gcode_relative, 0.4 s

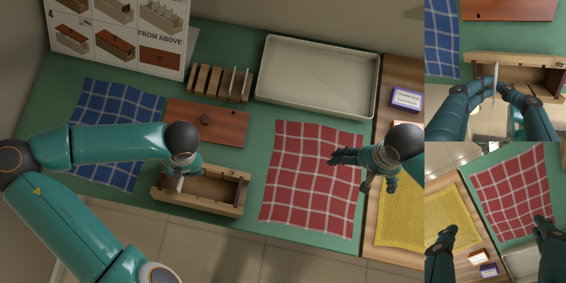R 507 -12 166, 0 0 -100, 0 100 0, 126, tips 0 -75 146, 12 74 147, -12 74 147. L 297 361 131, -6 5 -100, 31 -95 -6, 0, tips 0 8 145, 12 -8 146, -12 -9 146. Base. Camera 129 166 1121, 26 17 -95, 51 -86 -1

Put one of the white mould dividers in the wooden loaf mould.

T2 G91 G1 X-2.4 Y-1.0 Z-7.3 A0.5 B-1.6 C0.0 S0.0
